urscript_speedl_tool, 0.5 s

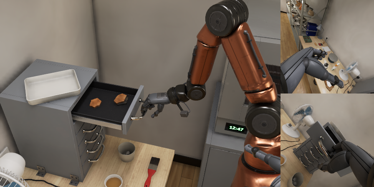R 27 806 869, -39 92 5, -91 -39 11, 18, tips 12 18 105, 12 60 105, 5 37 62, -9 34 55. L 175 447 331, -72 36 58, 52 -26 81, 81, tips 13 10 103, 18 -89 104, 3 -89 105, -11 -90 102. Camera 817, 0 63 78, 100 1 0

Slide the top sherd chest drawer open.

speedl(in_tool([-0.003, 0.054, -0.085, 0.04, 0.11, 0.27]), a=5) # right
rq_move(125) # right
set_thumb([0.000, -0.030, 0.000]) # right
set_index([0.001, 0.040, 0.001]) # right
set_middle([0.000, 0.000, 0.000]) # right
set_ring([0.000, 0.000, 0.000]) # right
speedl(in_tool([0.000, 0.000, -0.001, 0.00, 0.00, 0.00]), a=5) # left
rq_move(0) # left
set_thumb([0.000, 0.000, 0.000]) # left
set_index([0.000, 0.000, 0.000]) # left
set_middle([0.000, 0.000, 0.000]) # left
set_ring([0.000, 0.000, 0.000]) # left
